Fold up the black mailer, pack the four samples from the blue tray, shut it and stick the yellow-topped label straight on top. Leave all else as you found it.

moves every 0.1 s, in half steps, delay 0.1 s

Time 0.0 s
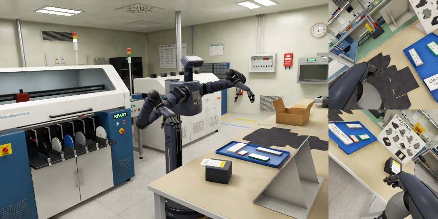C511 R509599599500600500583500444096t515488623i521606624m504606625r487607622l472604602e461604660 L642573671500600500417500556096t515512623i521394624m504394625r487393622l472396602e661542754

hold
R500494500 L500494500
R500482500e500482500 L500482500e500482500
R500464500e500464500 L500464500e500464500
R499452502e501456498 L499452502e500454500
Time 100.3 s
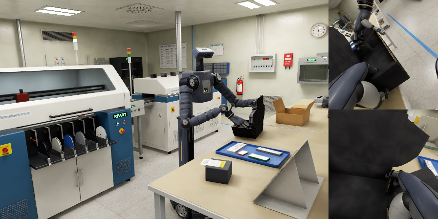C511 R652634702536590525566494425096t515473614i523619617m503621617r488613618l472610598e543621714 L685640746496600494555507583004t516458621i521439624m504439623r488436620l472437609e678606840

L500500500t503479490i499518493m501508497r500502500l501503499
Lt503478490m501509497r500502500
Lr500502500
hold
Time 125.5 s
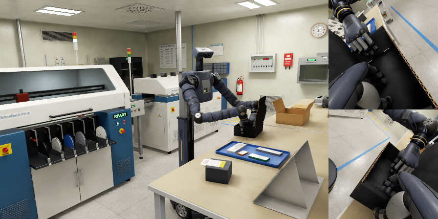C511 R653638699503600505557495582042t516520624i521576625m504578625r487574621l472577609e566606693 L679643730500600499549501587031t515477625i521431625m504431625r488431622l472428609e677607826

R500512496t500510498i500494499m500496500l500497500 Lt501497500
R500510496t500510498i500494499m500496500r500498500l500497500
R501508498t500510498i500494499m500497500
Rt500510498i499493499m500497499r500498500l500497500
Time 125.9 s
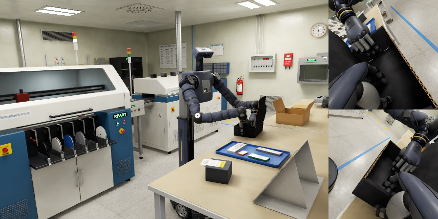C511 R652640698503600504557495582032t515526623i521572625m504573625r487573622l472573609e565606693 L679643730500600499549501587031t515477625i521431625m504431625r488431622l472428609e677607826

Rt501511498i499493499m500497499r500498500 Lt501497499
Rt501512498i500493499m500497500r500498500
Rt501513497i500492499m500497500r500498500l500499500
R503504503500500500500t501515497i500492499m500497500r500498500l500498500 Li500499500
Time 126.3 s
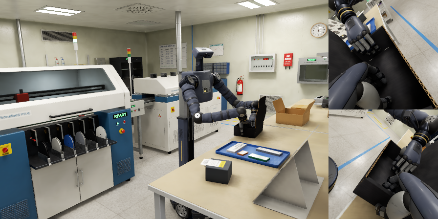C511 R652640698503600504557495582026t515528623i521568625m504570624r487571622l472570609e565606693 L679644730500600499549501587031t515477624i521431625m504431625r488431622l472428609e677607826

R504504502497500503500t501516496i500492498m500497500r500497499l500497500 Lt501493499i500502500m500502499
R502506501493500506500t501518495i500490497m500496499 Lt501487498i500505499m501503499
R502506501491500507500t501519494i499489497m500495499r500498500l500498500 Lt502482496i500508498m501504498
R501506498492500508500t501520494i499488497 Lt502484497i500505499m500503500
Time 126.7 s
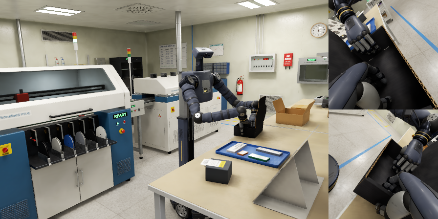C511 R652640698501600501557499582023t515530623i521567625m504568624r487568621l472567609e566606692 L679644731500600499549501587028t515476624i521433625m504432625r488431622l472428609e677607826

R500504496496498505500t502521493m500495499r500498500 Lt500504501i500495501m500497501
R499504493497498503500t502523492i500487496m500494498r500497499l501499500 Lt499513503i500492502
R498504495497500503500t502523492i500485496m500493498l501498500 Lt499517504i500490503m500494502
R498504495 L501510503502500501500t499516503i500492502m500496501
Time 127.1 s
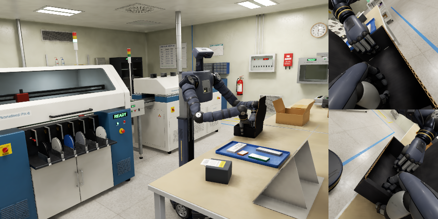C511 R651640697498600497556504583021t516531623i521567625m504568624r487567621l472566609e567605692 L679644730500600498549502587018t516466622i521435624m504433624r488431622l472428609e677608826

R497504492500500500500t502524491i499484496m501492498l500499500 Lt499516503m499497501
Rt502525490i499483495 Lt499516502m499500500
R497504492500502500500 Lm500501500
Rt502526489i499481494m500490497r501496499 Lt499515502
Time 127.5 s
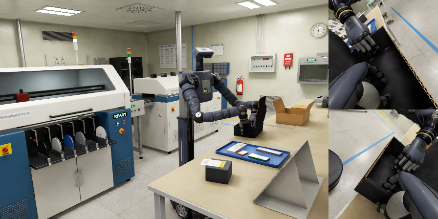C511 R651640697498600497556503583020t516532623i521568625m504568625r487567621l473565609e566605692 L679643730499600498549502587029t516472624i521428626m504429626r488431622l472428609e677607826

Lt499515502
R498504495499500502500t502527488i499480493 Li500501500
Li500503500
Rt503528488i500480494m501490497r500496499l500498500 Lt498513501
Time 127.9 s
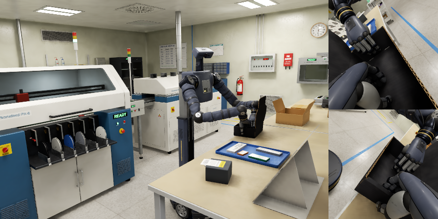C511 R651640697498600498557503582017t515534623i520566625m504566624r488566621l473565609e566605692 L678643730499600498549502587032t515476625i521427626m504430625r488431622l472428609e677607826

R501502498505500498500 Lt498512501
R503500499512500492500m500491497r500497500l500498500 Lt498511501
R503498499515500489500t502522490i499484494m500494499r500499500l500497500
R500498496513500490500m500493498r500499500 Lt499505500
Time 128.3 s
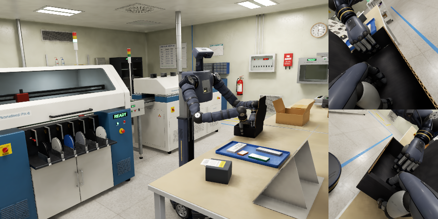C511 R651641696501600502557498582004t516541621i521560624m504561623r488562620l473563609e565606692 L678643730500600499549501587036t515481625i521430626m504430625r488431622l472428609e677607826

R499498497509500495500t502522489i499482493m500492497r500498500l500497500 Lt499504500
R501498498503500497500t503523489i499481492m500491496 Lt499503500
Lt499502500
Rr500497499l501497499 Lt499501500
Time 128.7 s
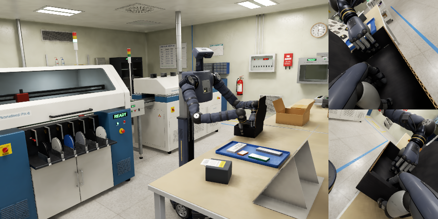C511 R651641696506599509556489582004t515541622i522560625m504560624r488561620l472561610e563607693 L679643730500600499549501587036t515481625i521430626m504430625r488431622l472428609e677607826

R501500498499502502500 Lt499501500
R503506499491502507500 Lt499500500i500501499
R504514502479500513500 Lt499499500
R502522501479500515500
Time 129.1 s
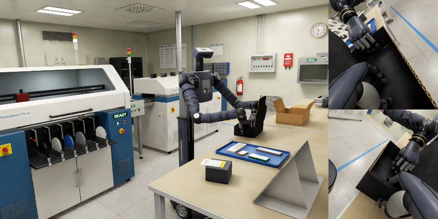C511 R651641696504600506557493582003t516541622i522559624m504560624r488561620l473560609e564606692 L679643730500600499549501587035t515480624i521430626m504430625r488431622l472428609e677607826

R502528501486500512500 Lt500498501
R501528498492500508500
R499528497t503528486i498484494m501493498r500499500 Lt501498501
Lt502497500
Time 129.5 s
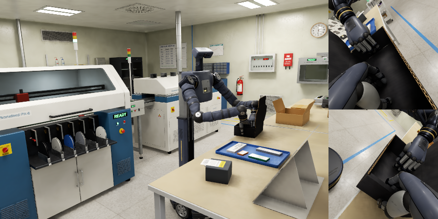C511 R651641697498600494556506582003t516540622i522558624m504559623r488560620l473559609e566605692 L679643731500600499549501587033t513478625i521431625m504430625r488431622l472428609e677607826

hold
R499526497t503523489i498487495m500494498 Lt502496500
R501518498503500503500t501509497i499495499m500498500 Lt502496500
R504510500t500499500i500501500m500501500r500501500l500501500 Lt503496499
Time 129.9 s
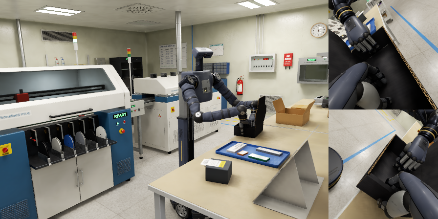C511 R651641697498600494556506582004t516540622i522559624m505559623r488560620l473559609e566605692 L679643731500600499549501587032t514478625i521431625m504430625r488431622l472428609e677607826

R506508501t500498500i501502500m500502500r500502500l500502500
R504508500502500501500t500498500i501503500m500503500r500504500l500504500 Lt502495499
Rt500497500i501504500m500504500r500505500l500505500 Lt501494499
R500498500t499490501i499507501m500506501r500506501l500509500
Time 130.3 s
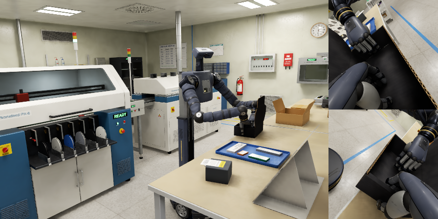C511 R652642697497600496556505582010t516537623i523561624m505561624r488562620l473561609e567605692 L679643730500600499549501587033t516478624i521431625m504430625r488431622l472428609e677607826

R501470498t499487501m500505501r500505501l500509500
R502436494t499491501m500504501r500504501 Lt501493500
R502420494i499502500l499503500 Lm500501500
R501422494 Lt501493499
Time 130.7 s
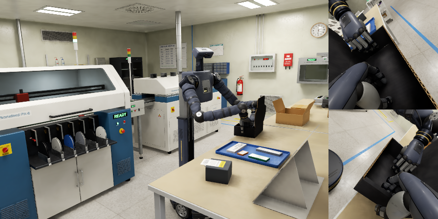C511 R652634697497600496556505583028t515525624i522568625m505567625r488568621l473571609e568603690 L679643731500600499549501587032t516478624i521431625m504430625r488431622l472428609e677607826

R495448485496500505500m499501501 Lt501493499
R489482476490500509500 Lt501493499
R489508480491500507500 Lt500493499
R494520489 Lt500492499
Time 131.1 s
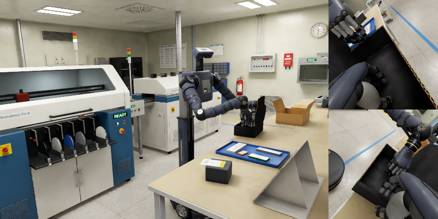C511 R650623694494600492556510582030t515524624i521569625m504569626r488569621l472572609e570599686 L679643731500600499549501587031t515477625i521431625m504431625r488431622l472428609e677607826

R498522495
R500528496
R498534495i500502501m501501500
R497540492
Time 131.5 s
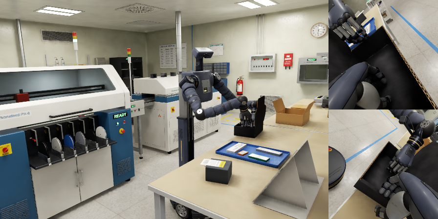C511 R650624693494599491556511582028t515524624i521567624m504567625r488569621l472572609e569599686 L679643731500600499549501587029t514475624i521431625m504431625r488431622l472428609e677607826

R496540490i500505502m501504501
R496540490 Lt502495499
R497542492i500507503m500505502
R500542496i500508503m499506502
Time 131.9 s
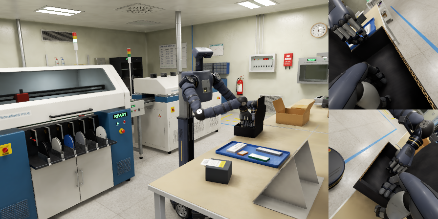C511 R650625694495600492556510582027t515524624i521565624m505567624r488569621l472572609e569599687 L679643731500600499549501587028t514474624i521431625m504431625r488431622l472428609e677607826

Ri500510504 Lt503496499
R497542492i500512504m499507503
Ri500515504m500499500 Lt504496500
Ri500517504 Lt504496500
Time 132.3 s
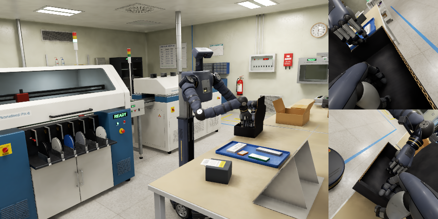C511 R650625695495600492556509582028t515524624i521561623m504572626r488569621l472572609e569599687 L679644731500600499549501587029t514475624i521431625m504431625r488431622l472428609e677607826

R496538490i500519504m500497499 Lm500499500
R496520490i500520504 Lt504496500
R496500490i500521505
R496502490499502502500i500520503
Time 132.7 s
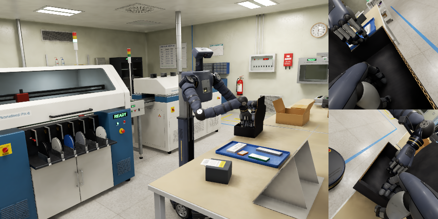C511 R650625694494599491556510582028t515524624i521565624m504570625r488569621l472572609e569599687 L679643731500600499549501587030t514475624i521431625m504430625r488431622l472428609e677607826

R498512490501502498500i500506501
R497518492i500490498
R496526494i500487498m500500501
R497532492
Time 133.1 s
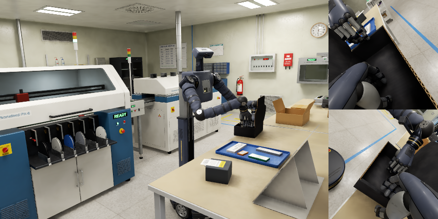C511 R649625693495600492557509582035t515524624i521578627m504569624r488569621l472572609e568599686 L679643731500600499549501587030t516475624i521431625m504430625r488431622l472428609e677607826

R495536491
R494538489i500497500m500502504
R493538486i500498499m500504505 Lt502497500
R494538489i501498499m500506507
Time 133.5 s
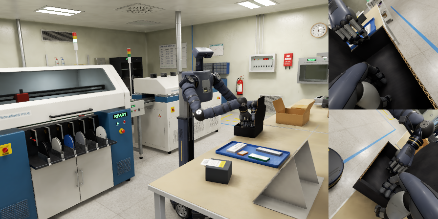C511 R650626694497600492557508582029t515524624i521570626m504565621r488569621l472572609e568600687 L679643731500600499549501587029t515474624i521431625m504430625r488431622l472428609e677607826

R494540489 Lt503498500
R494540489m500509509 Lt503499500
Rm500511509
Rm499513510
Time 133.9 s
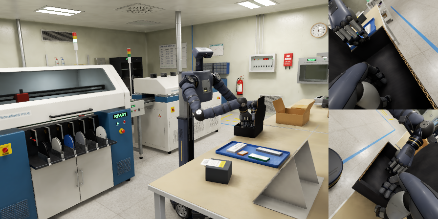C511 R651626694498600492557508582027t515524624i522569625m505563620r488569621l472572609e568600687 L679643731500600498549501587029t515474624i521431625m504430625r488431622l472428609e677607826

Ri499501500m499515510 Lt503499500
R491536485m499516510
R491520485 Lt503499500
R491498485
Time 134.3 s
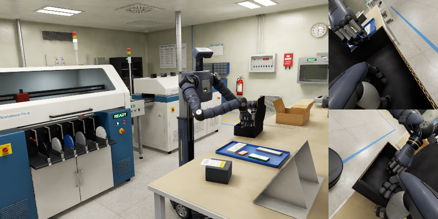C511 R650625694497600492557508582027t515524624i521569625m504564622r488569621l472572609e568600687 L679643731500600498549501587029t515475624i521431625m504430625r488431622l472428609e677607826

R489480489506504502500m499515507 Lt503499500
R488466493512506497500m499512504 Lt503498500
R493468497509506495500m500499499
Rm501493497
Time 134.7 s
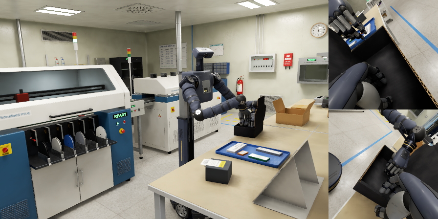C511 R648619692498600497559503580035t515524624i521569625m503580630r488569621l472572609e566599685 L679643730500600499550501587032t516477624i521431625m504430625r488431622l472428609e677607826

Rm501492496 Lt501496500
R501502498m500494497
R501500498
R501482498
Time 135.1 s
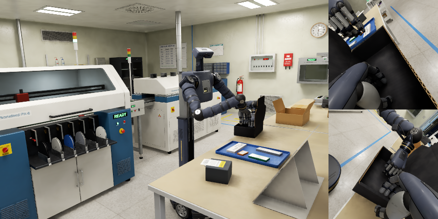C511 R648619692498600497560503580031t515524624i521569625m504570626r488569621l472572609e566599685 L679643730500600499549501587031t516477625i521431625m504430625r488431622l472428609e677607826

R499462497502502501500 L498512499
R489464491503518497500 L498502495495502496500t500496500
R477476484505536493500 L497492486491502490500
R467488480506546492500 L498490469483504480500t499496499
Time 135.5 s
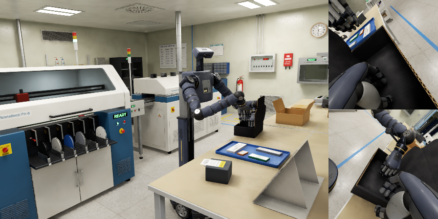C511 R646612691500600499567501574030t515524624i521569625m504569626r488569621l472572609e565598684 L679643730503600497550501586029t517475625i521431625m504430625r488431622l472428609e677607826

R465494481505550489500 L499494456478508471500t499501500
R464498483507550490500 L512498455482506475500t499503500
R467498481507548490500 L532500459490502487500
R469500480506548492500 L543500460
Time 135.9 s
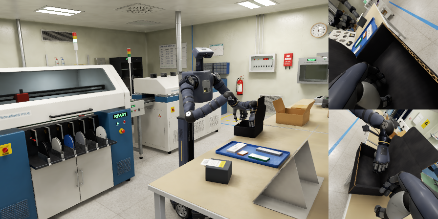C511 R638610687508600503590492544030t515524624i521569625m504569626r488569621l472572609e549602686 L682642720519597485554503584029t515475624i521431625m504430625r488431622l472428609e676608824

R470500483506546492500e443522528 L545500460498500499500
R479500489502530494500 L543500460
R491500496501510498500 L541498465
L518482494506490511500
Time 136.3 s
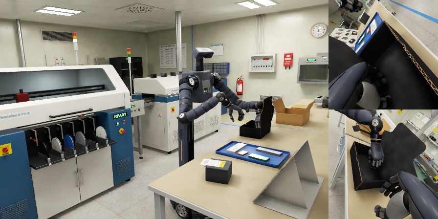C511 R633610684514599503597486517030t515524624i521569625m504569626r488569621l472572609e538606691 L691642711520597484554503584030t515476624i521431625m504430625r488431622l473428609e678605815

L494462530511478524500
L486436548509466525500
L490414554503458523500
L498400551498452521500
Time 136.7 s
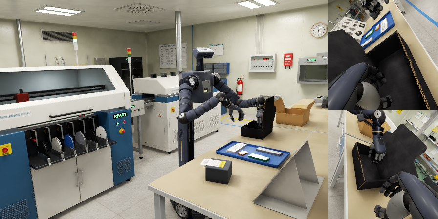C511 R634610684514599503597486518030t515524624i521569625m504569626r488569621l472572609e538606691 L691631718507599492536506593030t515476624i521431625m504430625r488431622l472428609e680603816

L502402546496452516500
L503436529498470510500
L500478511500490504500
hold
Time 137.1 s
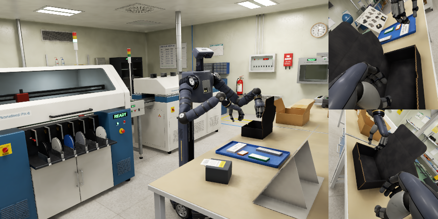C511 R633610684514599503597486518030t515524624i521569625m504569626r488569621l472572609e538606691 L690614726499599490509510599030t515476624i521431625m504430625r488431622l472428609e682603825

L501502498500500500500
L497498501
L471482522498496499500
L442462545498490499500
